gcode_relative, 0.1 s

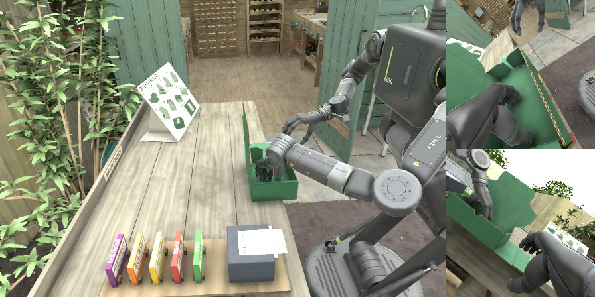R 325 -172 923, 53 17 -83, 81 17 56, 70, tips 15 4 124, 21 90 125, 4 89 125, -12 90 121, -27 89 109. L 451 67 879, 2 3 -100, -15 99 3, 70, tips 15 -4 124, 20 -88 125, 4 -90 125, -12 -90 122, -28 -92 108. Base. Camera 590 888 1519, 3 -86 -51, -100 0 -5

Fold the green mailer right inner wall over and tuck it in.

T1 G91 G1 X-1.4 Y-3.5 Z-15.8 A0.1 B-3.3 C-1.3 S70.4
T2 G91 G1 X0.0 Y0.0 Z0.0 A0.0 B0.0 C0.0 S75.6
